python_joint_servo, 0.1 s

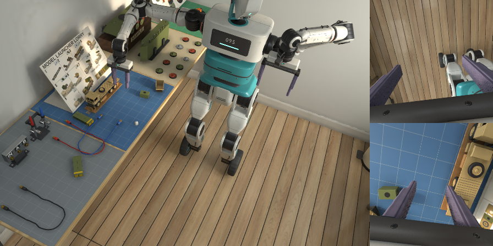R joints 69 87 -79 100 -93 80 7, 377 -503 882, 1 0 -100, 10 -99 0, 63. L joints -12 130 40 111 135 -95 42, 339 281 1184, 0 0 -100, 0 -100 0, 128. Torso joints 377. Base. Camera 1605 328 2191, -64 -22 -74, -42 91 9
right.servo_j([1.206, 1.523, -1.381, 1.750, -1.625, 1.398, 0.130])
right.gripper.move(0.063)
left.servo_j([-0.205, 2.274, 0.705, 1.937, 2.362, -1.652, 0.730])
left.gripper.move(0.128)
torso.move(0.377)
base.move(0.000, 0.000, 0.000)

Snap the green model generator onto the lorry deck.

right.servo_j([1.176, 1.571, -1.384, 1.951, -1.646, 1.379, 0.234])
left.servo_j([-0.204, 2.273, 0.705, 1.938, 2.362, -1.652, 0.731])
